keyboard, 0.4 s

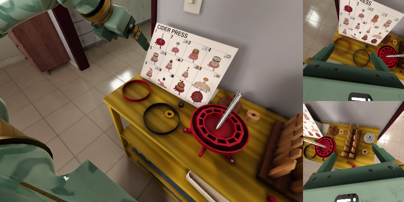R 475 198 51, 18 77 61, 95 1 -30, 110. L -66 200 415, 36 77 52, 83 0 -56, 110. Base. Camera 1330, 0 75 66, 100 0 0

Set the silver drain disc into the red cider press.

B 10 11 2.2
